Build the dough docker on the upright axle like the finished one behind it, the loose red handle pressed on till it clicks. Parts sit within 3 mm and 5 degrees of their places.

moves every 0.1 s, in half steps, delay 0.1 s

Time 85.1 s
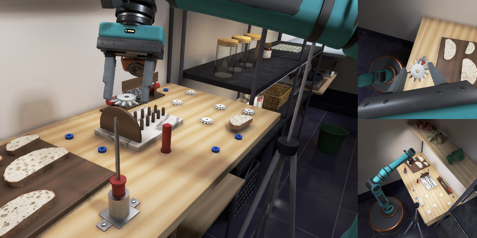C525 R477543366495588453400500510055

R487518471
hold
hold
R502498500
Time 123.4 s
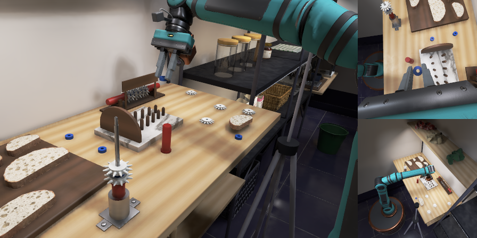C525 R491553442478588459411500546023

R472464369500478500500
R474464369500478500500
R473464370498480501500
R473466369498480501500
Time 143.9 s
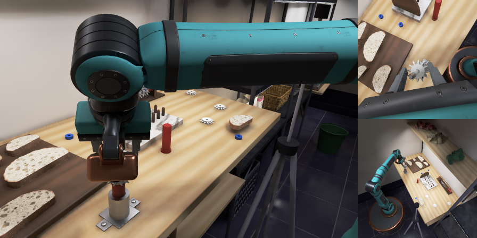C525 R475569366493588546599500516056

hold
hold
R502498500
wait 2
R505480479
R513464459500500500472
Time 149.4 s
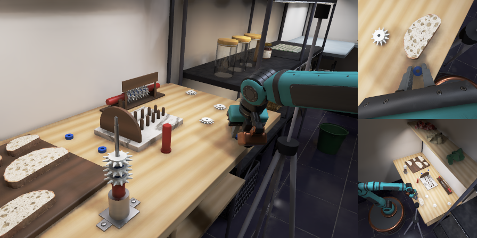C525 R556602456497588547600500507023

R502498500
hold
R500478496
R495450490
R478424472
R457414451500502500500
R437418427500504500500
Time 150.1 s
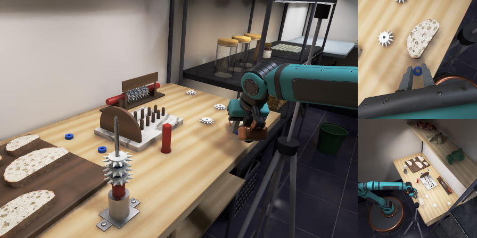C525 R554595455497588547600500507023

R426426413500506502500
R419434407500506502500
R419436404
R417440405498504500500
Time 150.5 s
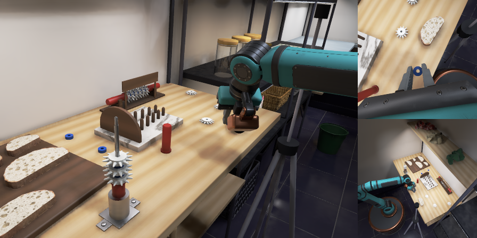C525 R542582441498588547600500504023

R417438403498504500500
R416440404498506500500
R416440405500506502500
R415440403500506502500
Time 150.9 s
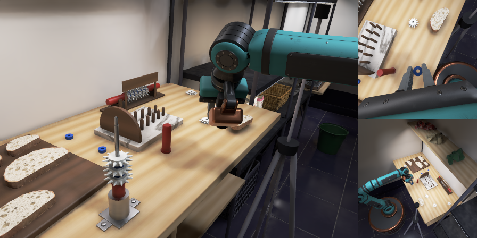C525 R526570423500588547600499500023

R416438404500506502500
R417440403498506500500
R416440404
R417440404498506500500
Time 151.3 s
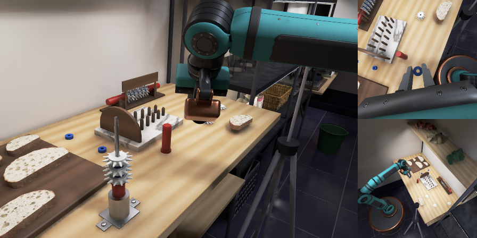C525 R513561408501588547600500497023

R416438403
R418438403500506500500
R417440404500506500500
R416444405500506500500
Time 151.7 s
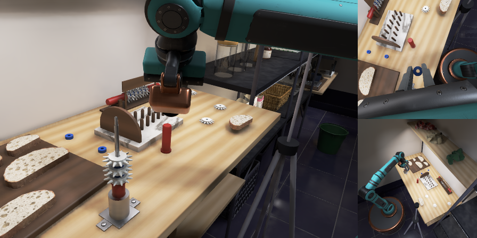C525 R499550392503588547600500494023

R417450406500506500500
R427466416
R437488427
R450508442
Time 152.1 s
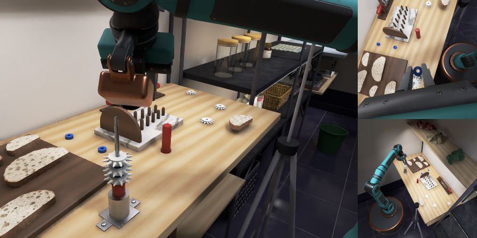C525 R483542374505588547600500490023

R459520452
R473520468
R486512483
hold
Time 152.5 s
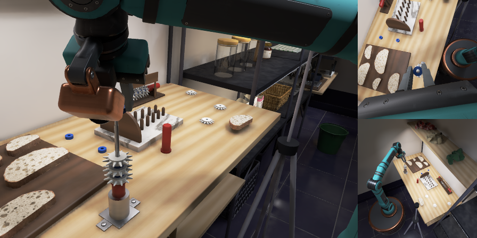C525 R476545366505588547600500490023

R502498500
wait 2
R502502502
R502506502
R502510502
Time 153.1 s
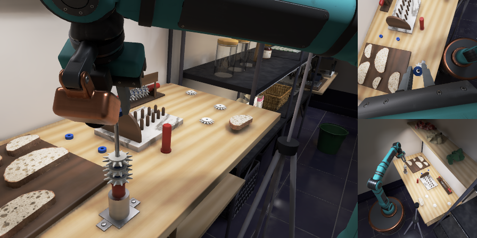C525 R476545366505588547600500490023

R502510500
R502510500
R502510500
R504510502
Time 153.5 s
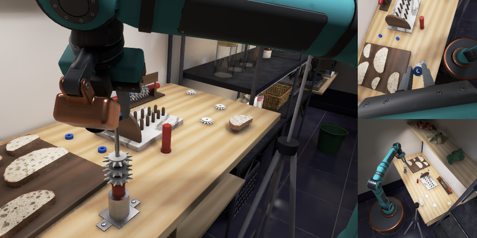C525 R475547366505588547600500490023

R504510502
R504510502
R502510500
R502508500
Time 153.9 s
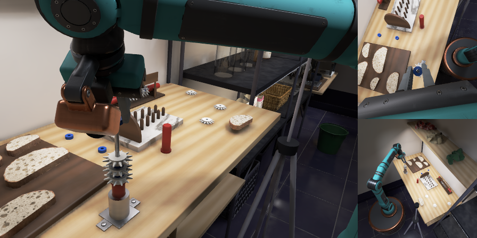C525 R476549366505588547600500490023

hold
hold
hold
R502520502
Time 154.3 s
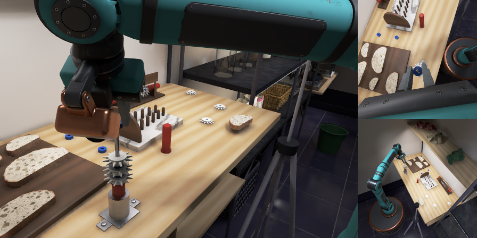C525 R475551366505588547600500490023

R502546502
R502568502
R504572500
R504558500
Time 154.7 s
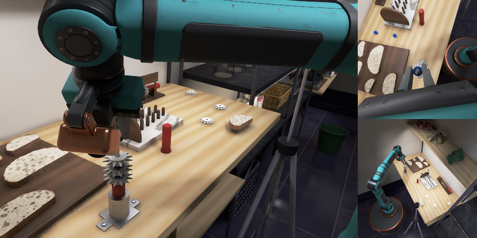C525 R475561366505588547600500490023

R504540500
hold
R502506500498500500517
hold
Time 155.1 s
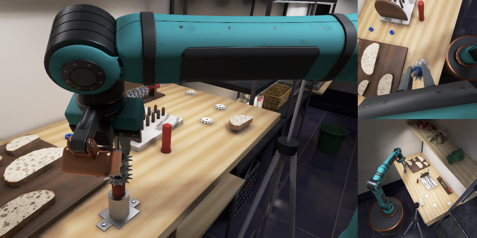C525 R476566366505588547600500490033

hold
hold
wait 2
R504470496
R503438488
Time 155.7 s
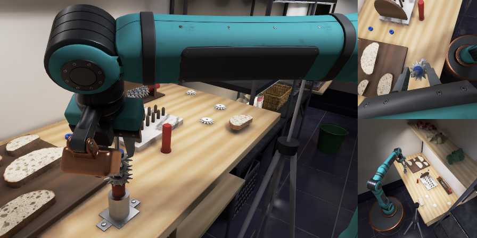C525 R475566366505588546600500490040

R500400480
R502382480500500500532
R512388503
R528408538
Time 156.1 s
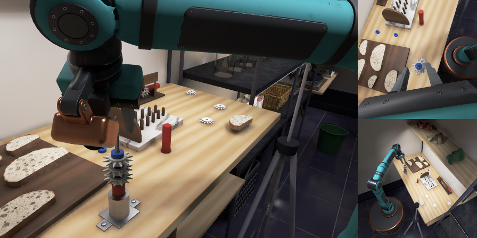C525 R475550363504589546600500491054

R544450578502498500500
R554488607502496502500
R559516621502494502500
R561524625
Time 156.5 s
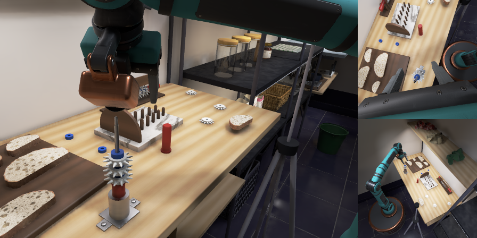C525 R482542376504588547600500492072

R560526626500496500500
R561526624500496500500
R560530624500494500500
R561532625
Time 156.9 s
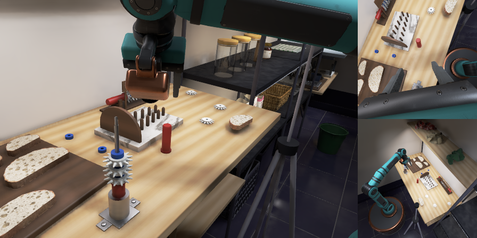C525 R492547397502589546600500495072

R560536623502496500500
R559540622502496500500
R556546620502494500500
R555550618
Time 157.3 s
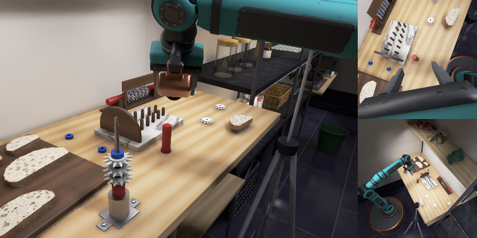C525 R502553419501589546600500498072

R556554617502496500500
R555558615502496500500
R555564614500496500500
R554566612500494500500
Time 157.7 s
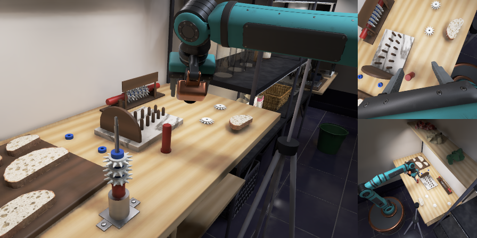C525 R511563439500588547600500501072

R553568610
R552570611502496500500
R551570611502496500500
R553570610502496500500
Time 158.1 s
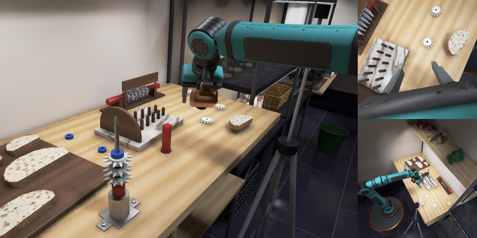C525 R521577461498589547600500504072

R552568608502496500500
R551564604502496500500
R543554590500496500500
R534542568
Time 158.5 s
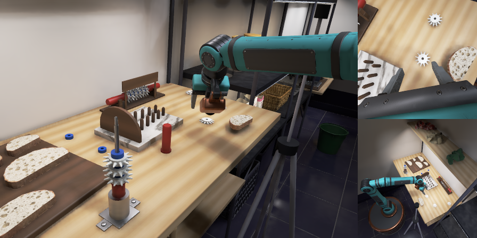C525 R529587477497588547600501506072

R520526539
hold
R504502504
hold
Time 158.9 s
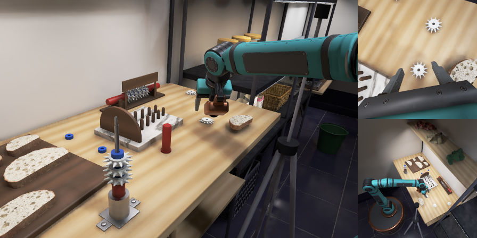C525 R532591484496589546600501507072

hold
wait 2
R500496496
R498496496
hold
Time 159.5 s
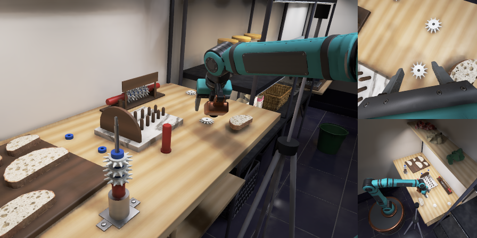C525 R532591484496588546600500507072

R500498496
hold
hold
hold
R500516498
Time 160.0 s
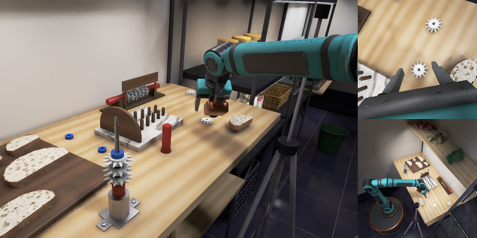C525 R532591484496588546600500507072

R500532500
R500546500
R502548498
R502538496
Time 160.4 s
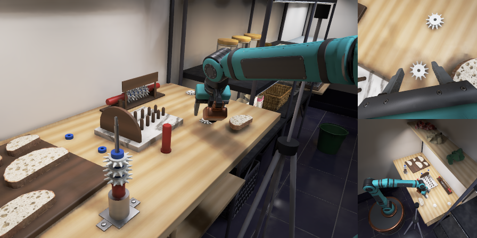C525 R532598484496588546600500507072

R502524496
R500510498
hold
hold
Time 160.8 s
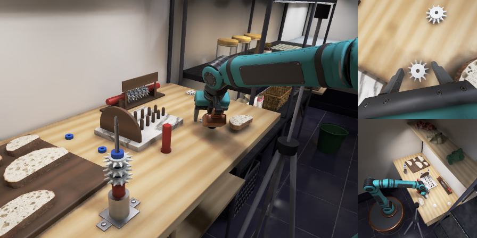C525 R532602484496588547600500507072

R502498498500500500460
R502498498500500500460
R502498498500500500460
R502498498502500500460
R502498498502500500490
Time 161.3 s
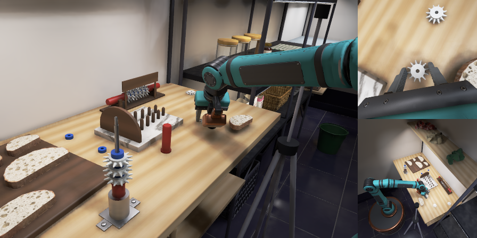C525 R532602484496589546600500507055

R502498498500500500490
R500498498500500500490
hold
hold
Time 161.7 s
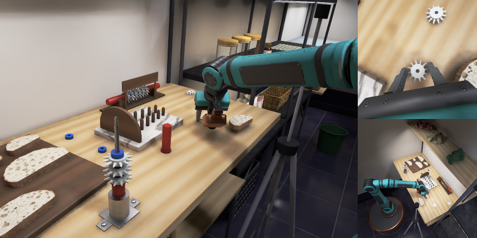C525 R532602484497588547600500507055

hold
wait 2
R500472494
R495446486500502500500
R484420463
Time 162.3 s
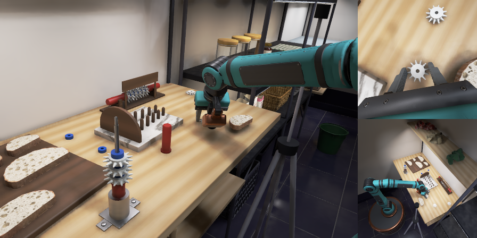C525 R532601484497588547600500507055

R472416436500504500500
R459422413500504500500
R454434399500504500500
R451442394500504500500
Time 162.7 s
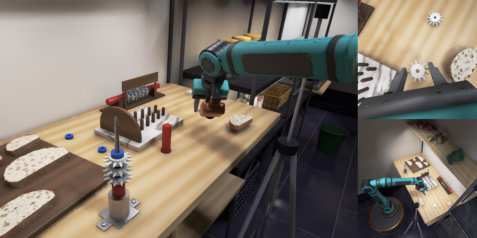C525 R526586473498588547600500504055

R450444390500504500500
R450444388498504500500
R449444389498504500500
R448446391498504502500
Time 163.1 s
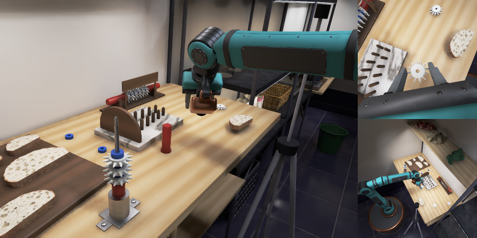C525 R518577454500588547600500502055

R450446391500504502500
R449446392500504502500
R448446390500504500500
R449446390498506500500
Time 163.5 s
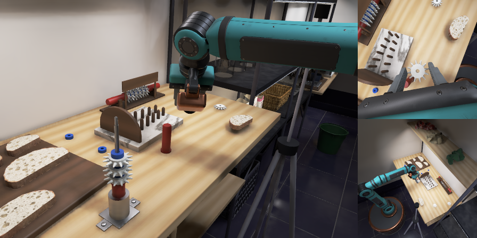C525 R510569438500588548600500499055

R449446391
R450444389498506500500
R449446390
R450446390500504500500
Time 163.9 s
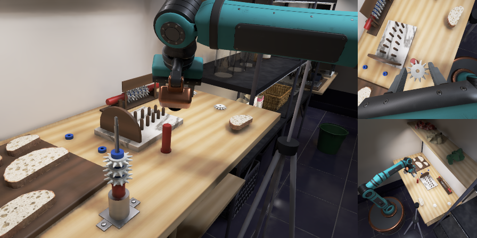C525 R501559419502588547600500496055

R449446390500504500500
R449446390498506500500
R448446391498506500500
R449448391
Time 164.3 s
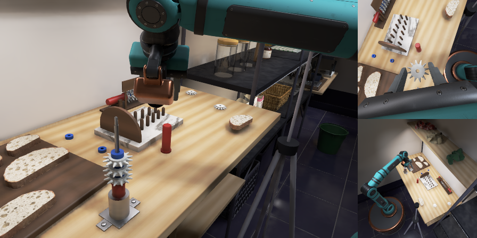C525 R492550400503588547600500493055

R450452393500504500500
R454466401
R460482413
R465502425498502500500
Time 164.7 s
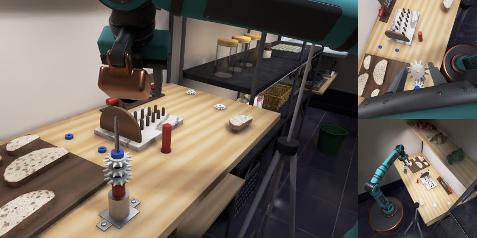C525 R483542382504588547600500491055

R472512434
R475520444
R479520454500500500500
R487512469
